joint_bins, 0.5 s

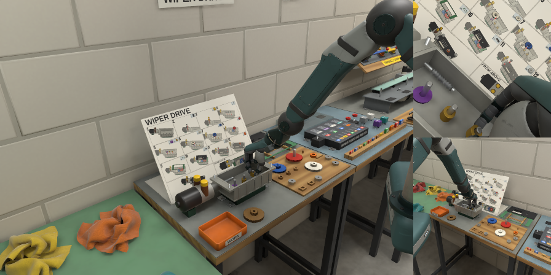R joints -71 47 102 -6 5, 237 579 920, -5 3 -100, 39 92 1, 3, tips 15 35 124, 16 61 125, 7 45 62. Torso joints 721. Base. Camera -648 315 1472, 82 40 -41, 43 -90 -4

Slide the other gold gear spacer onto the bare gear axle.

128 133 127 125 128 0 128 128 128 128 128 128 128 128 128 128 128 128 128
